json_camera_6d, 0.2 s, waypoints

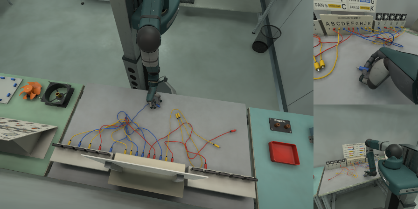R 7 13 1048, 46 73 50, -69 65 -31, 1, tips 18 34 106, 19 56 108, 7 44 66. Base. Camera 943, -1 -44 -90
{"arm": {"position": [0.007, 0.013, 1.048], "rotation": [0.554, 0.206, -0.806, -0.692, 0.652, -0.310], "gripper": 0.001, "thumb": [0.018, 0.034, 0.106], "index": [0.019, 0.056, 0.108], "middle": [0.007, 0.044, 0.066]}, "base": [0.000, 0.000, 0.000]}

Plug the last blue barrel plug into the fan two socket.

{"arm": {"position": [0.007, 0.012, 1.038], "rotation": [0.554, 0.206, -0.806, -0.694, 0.650, -0.310], "gripper": 0.000, "thumb": [0.018, 0.042, 0.103], "index": [0.020, 0.048, 0.103], "middle": [0.007, 0.045, 0.064]}, "base": [0.000, 0.000, 0.000]}
